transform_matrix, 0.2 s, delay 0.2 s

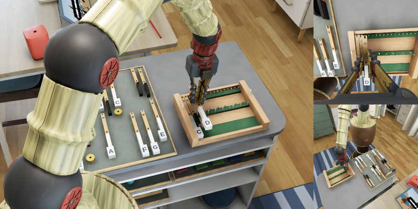R 587 -324 818, -1 1 -100, 29 -96 -1, 12. Base. Camera -278 -196 1754, 66 1 -75, 2 -100 1
matrix: 0.958 0.286 -0.006 0.587 0.286 -0.958 0.012 -0.324 -0.002 -0.014 -1.000 0.818; gripper: 0.012
base: 0.000 0.000 0.000

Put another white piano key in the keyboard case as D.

matrix: 0.958 0.286 -0.001 0.588 0.286 -0.958 0.007 -0.323 0.002 -0.007 -1.000 0.806; gripper: 0.000
